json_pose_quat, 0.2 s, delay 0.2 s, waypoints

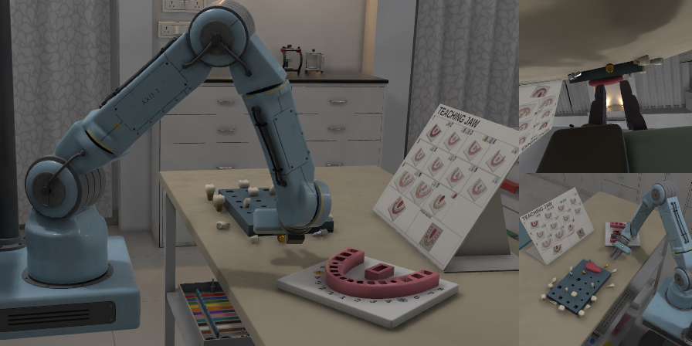R 491 -9 43, 15 83 -54, -98 17 -1, 19. Base. Camera 41 -1372 494, 26 94 -23, 96 -26 3
{"arm": {"position": [0.491, -0.009, 0.043], "rotation": [0.370, -0.565, 0.671, 0.307], "gripper": 0.019}, "base": [0.000, 0.000, 0.000]}

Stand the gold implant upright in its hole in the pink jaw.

{"arm": {"position": [0.492, -0.006, 0.040], "rotation": [0.371, -0.564, 0.671, 0.307]}, "base": [0.000, -0.001, 0.000]}
